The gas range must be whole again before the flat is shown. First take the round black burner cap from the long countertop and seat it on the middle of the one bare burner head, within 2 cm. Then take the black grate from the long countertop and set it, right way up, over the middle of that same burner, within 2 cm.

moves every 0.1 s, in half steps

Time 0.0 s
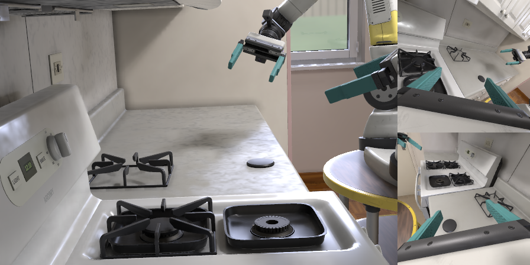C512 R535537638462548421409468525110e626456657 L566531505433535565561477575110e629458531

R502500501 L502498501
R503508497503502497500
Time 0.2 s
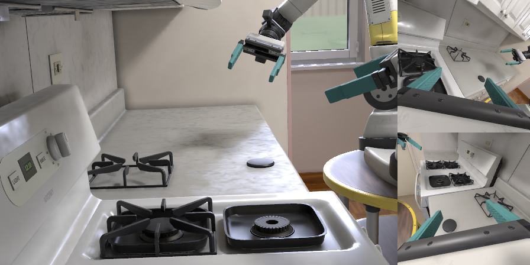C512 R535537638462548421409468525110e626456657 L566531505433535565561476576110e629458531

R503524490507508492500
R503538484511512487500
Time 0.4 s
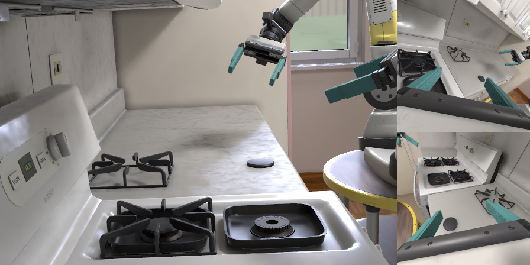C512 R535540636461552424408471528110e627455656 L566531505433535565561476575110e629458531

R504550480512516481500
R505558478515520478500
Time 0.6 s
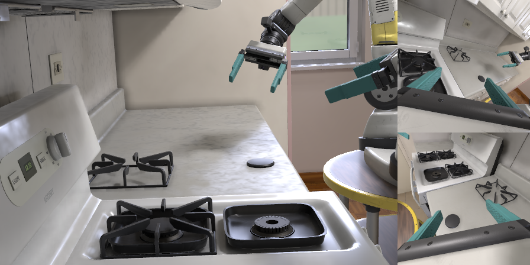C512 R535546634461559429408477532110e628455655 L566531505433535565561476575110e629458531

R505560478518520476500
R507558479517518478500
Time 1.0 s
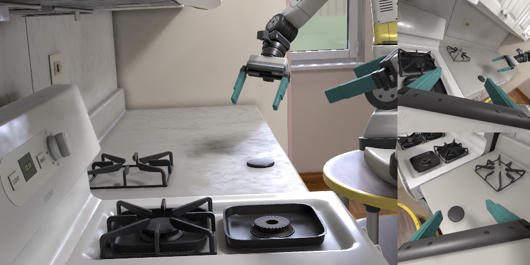C512 R536558629463572442410487542110e629455653 L566531505433535565561476575110e629458531

R505560478517520478500
R507560477518520476500
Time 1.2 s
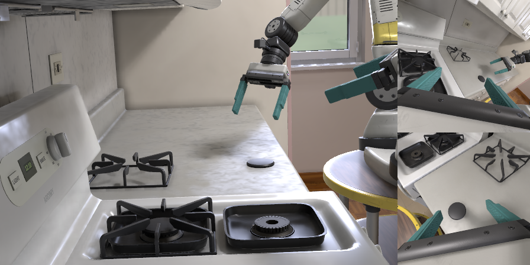C512 R536567626466580451413493550110e627455653 L566531505433535565561476576110e629458531

R510562476516518476500
R509568471515516480500
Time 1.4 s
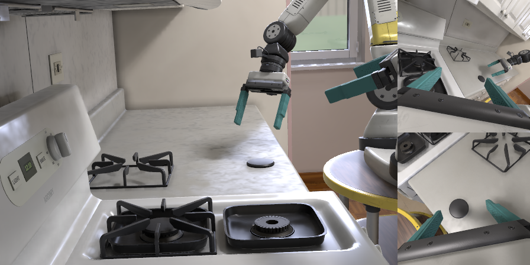C512 R537574623470586458416498555110e623455654 L566531505433535565561476576110e629458531

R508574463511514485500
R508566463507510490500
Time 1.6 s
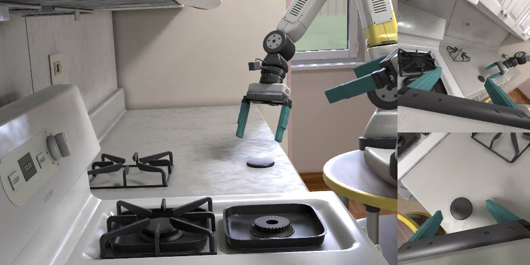C512 R538582618473589463419500559110e616456655 L566531505433535565561476576110e629458531

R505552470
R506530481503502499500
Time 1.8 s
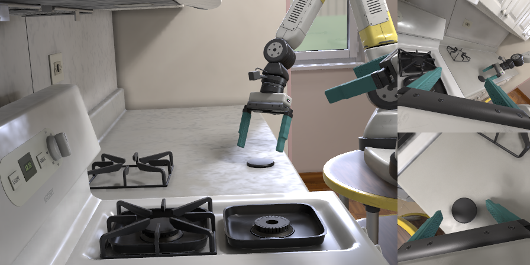C512 R538588615474590465420500560110e610457655 L566531505433535565561476576110e629458531

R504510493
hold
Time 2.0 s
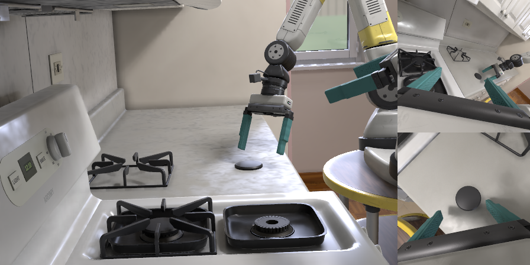C512 R538588615474590465420500560110e609458655 L566531505433535565561476575110e629458531

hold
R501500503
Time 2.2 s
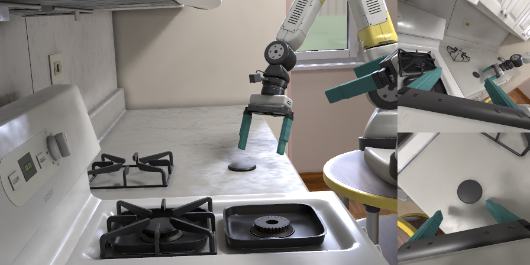C512 R538588615474590465420500560110e609458655 L566531505433535565561476575110e629458531

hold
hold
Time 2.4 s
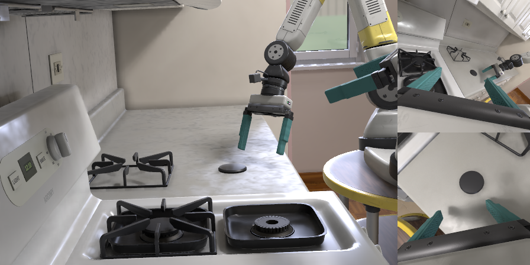C512 R538588615474590465420500560110e608458655 L566531505433535565561476575110e629458531

hold
R479498487498500499490
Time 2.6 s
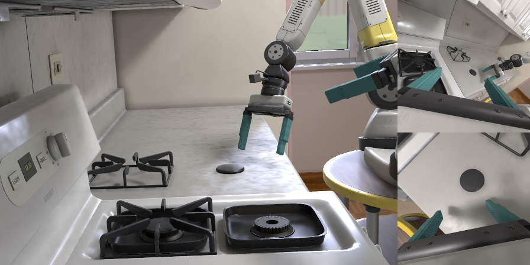C512 R538588615474590465420500560110e608458655 L566531505433535565561476575110e629458531

R454498473
R434502463
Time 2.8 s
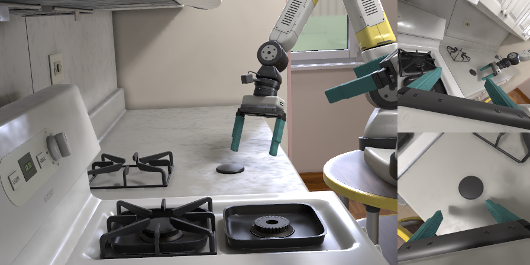C512 R531588611474590465420501560109e604459654 L566531505433535565561476576110e629458531

R430506461499500502500
R452524472 L504500501
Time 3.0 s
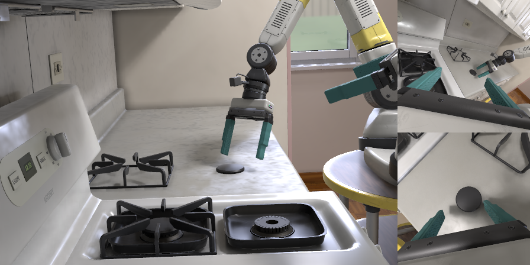C512 R524590606474590464420500560100e596461653 L566531505433535565561476576110e629458531

R481538488
R496532499
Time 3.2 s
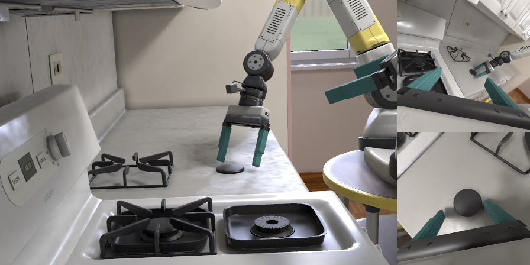C512 R522593606474590464420500560100e591464652 L566531505433535565561476576110e629458531

R501520503
hold
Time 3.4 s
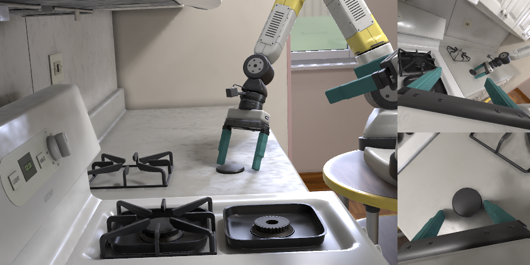C512 R522596606473590464420500560100e588465653 L566531505433535565561476576110e629458531

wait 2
R502502501500500500460
R502502501500500500460
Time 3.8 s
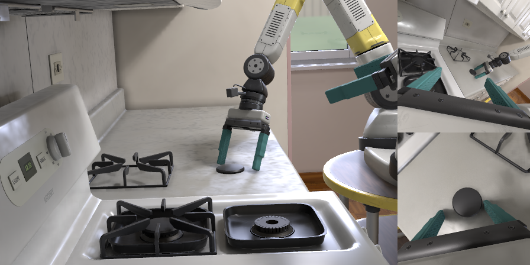C512 R522596606473590464420500560100e588465653 L566531505433535565561476575110e629458531

R502502501500500500460
hold
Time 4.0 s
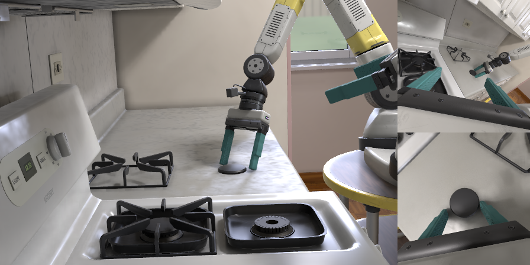C512 R522596606473590464420500560070e588465653 L566531505433535565561476575110e629458531

R502502501500500500460
R503502499500500500490
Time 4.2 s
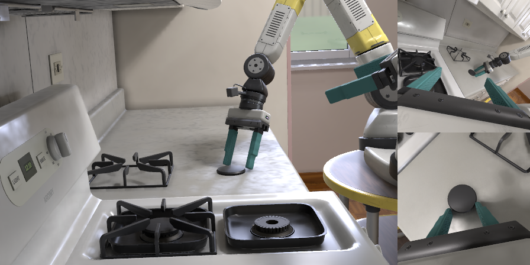C512 R522596606473590465420500560060e589465653 L566531505433535565561476575110e629458531

R503504499500500500460
R503502499500500500460
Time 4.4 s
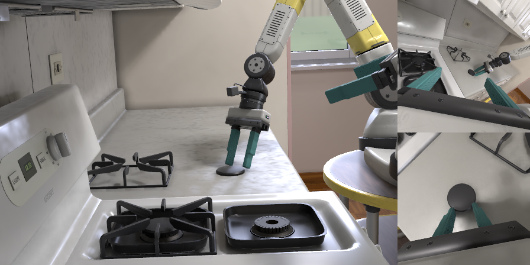C512 R522595606472589465420499560043e589464653 L566531505433535565561476575110e629458531

R502506501499500497460
R502506501499500497460
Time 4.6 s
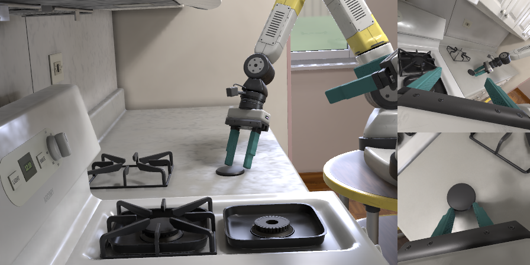C512 R522595606473589464420500560034e589465654 L566531505433535565561476575110e629458531

R504504501501500498460
R504508499501498498475
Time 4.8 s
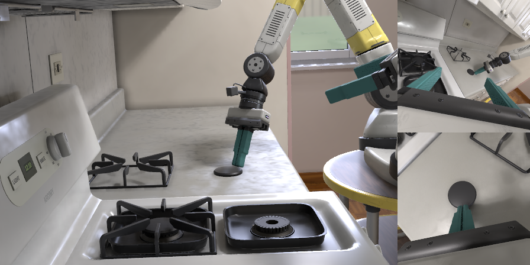C512 R522595606473589464420500560000e589465653 L566531505433535565561476575110e629458531

hold
R502506501500500500500
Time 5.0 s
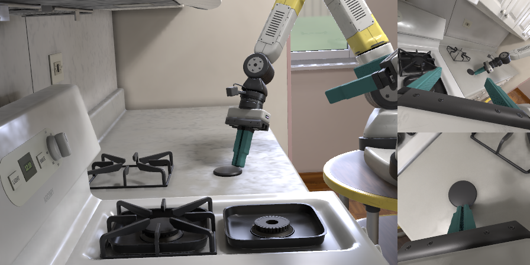C512 R522595606474589464420500559004e589465654 L566531505433535565561476575110e629458531

hold
hold
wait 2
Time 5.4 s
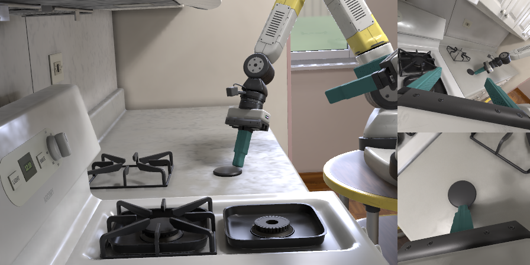C512 R522595606473589464420500560000e589465654 L566531505433535565561476575110e629458531

R502486501501500498540
R499466497501500498540
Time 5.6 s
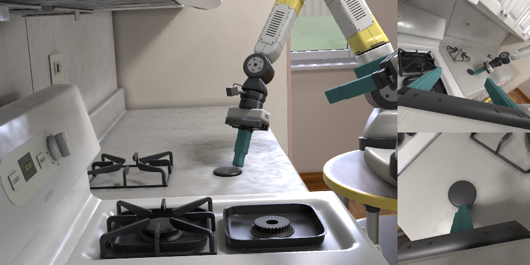C512 R522594606474590464420501560000e590464653 L566531505433535565561476575110e629458531

R485458481502500501540
R473468466500500500540
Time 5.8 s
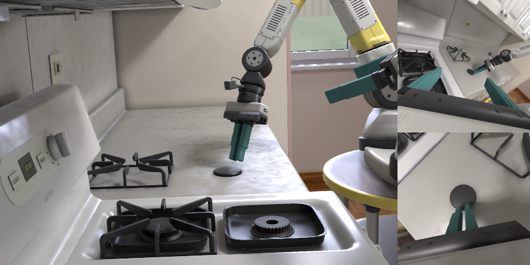C512 R521590604474590464420500560020e592462650 L566531505433535565561476575110e629458531

R468482463500500500540
R474494471499500502540
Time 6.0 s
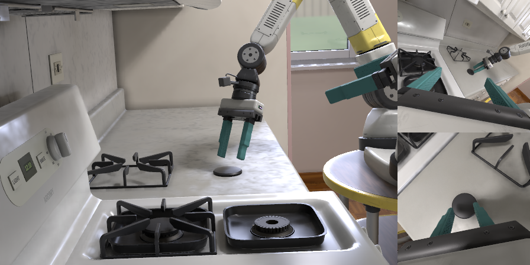C512 R517588599474590464420501560060e591463647 L566531505433535565561476576110e629458531

R486500483499500502540
R497500497500500500530
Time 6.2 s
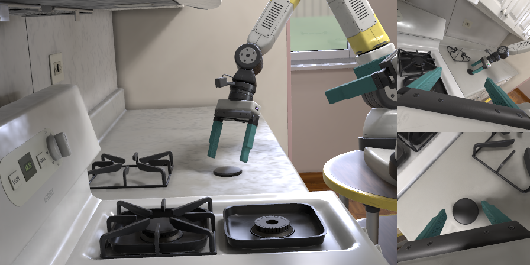C512 R515588597474590464420500560089e589463646 L566531505433535565561476575110e629458531

R501498503
hold
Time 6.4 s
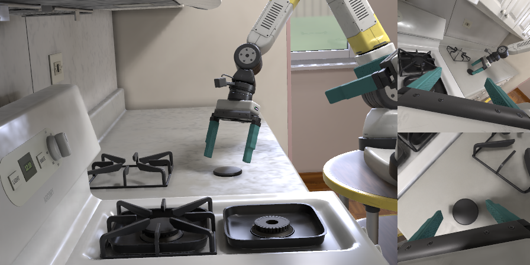C512 R515588597474590464420500560110e589463646 L566531505433535565561476575110e629458531

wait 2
R503498503
hold
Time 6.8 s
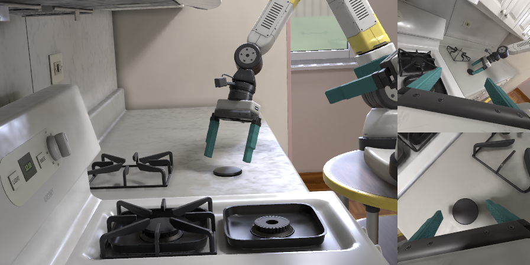C512 R515588597474590464420500560110e589463646 L566531505433535565561476575110e629458531

hold
hold
R501514498500500500490
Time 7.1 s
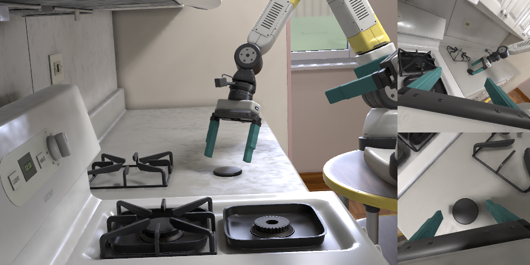C512 R515588597474590464420500560110e589463646 L566531505433535565561476575110e629458531

R497528495
R497532497
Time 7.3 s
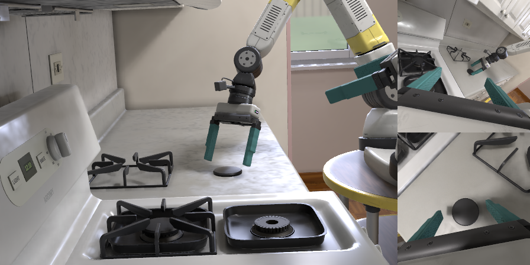C512 R515591597474590465420500560110e586465645 L566531505433535565561476575110e629458531

R498524499499502502500
R502516501
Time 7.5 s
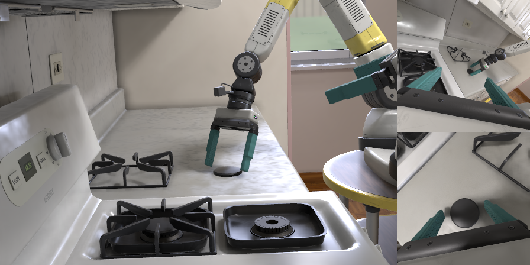C512 R514594596474590465420500560100e584466646 L566531505433535565561476575110e629458531

R504510501
hold
